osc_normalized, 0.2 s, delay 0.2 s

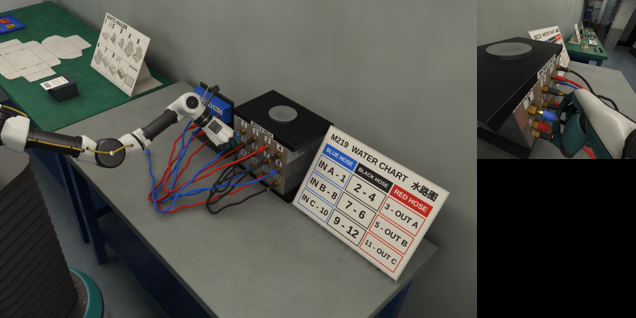R 484 -740 1012, 45 -24 -86, -47 -88 1, 0, tips 16 35 106, 19 56 108, 6 46 62, -10 44 55, -22 42 51. Base. Camera -729 -1210 2010, 72 27 -64, 36 -93 1

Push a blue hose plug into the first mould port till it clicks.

[-0.001, 0.011, 0.042, 0.000, 0.000, 0.000, 1.00, -0.001, 0.025, -0.014, 0.001, -0.020, -0.014, 0.000, 0.000, 0.000, 0.000, 0.000, 0.000, 0.000, 0.000, 0.000, 0.000, 0.000, 0.000]
